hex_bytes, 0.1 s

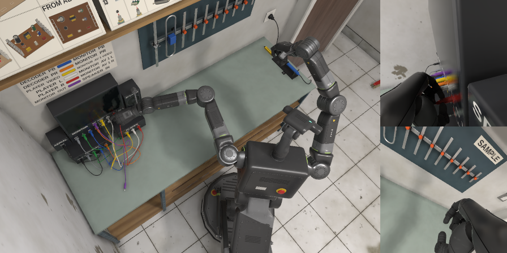R 482 1075 904, 0 100 0, -40 0 92, 8, tips 18 31 106, 18 64 108, 7 43 74, -10 40 66, -22 39 60. L -322 1419 752, -51 83 24, 73 26 63, 1, tips 15 -36 106, 18 -59 109, 7 -45 62, -10 -43 56, -22 -42 51. Base. Camera 1604, 6 89 45, 100 -6 0

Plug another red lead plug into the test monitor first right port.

800800800800800800E9A800800800800800800800800800800800800800800800800800800800800800F088038208007FE7DC7FB80080780D8008008008008008007FE7FD803
